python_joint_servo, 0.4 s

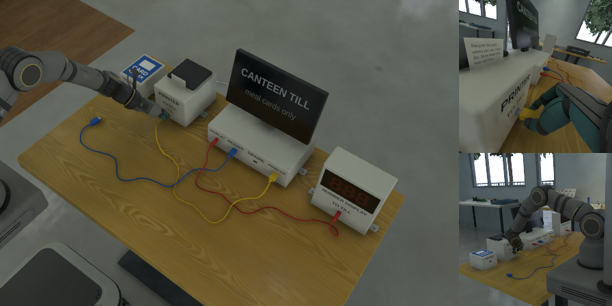R joints -4 59 -6 81 106 -40 -13, 627 -123 798, 53 -8 -85, -8 -100 5, 5, tips 12 25 104, 15 49 106, 5 37 53. Torso joints 534. Base. Camera -92 -829 1913, 51 32 -80, 57 -82 4
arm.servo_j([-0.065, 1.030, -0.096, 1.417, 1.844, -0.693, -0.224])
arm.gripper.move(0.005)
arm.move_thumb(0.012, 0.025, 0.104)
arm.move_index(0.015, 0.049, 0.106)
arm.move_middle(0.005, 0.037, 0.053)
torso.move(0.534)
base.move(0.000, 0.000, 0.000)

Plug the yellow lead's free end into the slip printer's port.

arm.servo_j([-0.041, 1.115, -0.028, 1.227, 1.984, -0.856, -0.344])
arm.gripper.move(0.000)
arm.move_thumb(0.018, 0.057, 0.089)
arm.move_index(0.020, 0.015, 0.086)
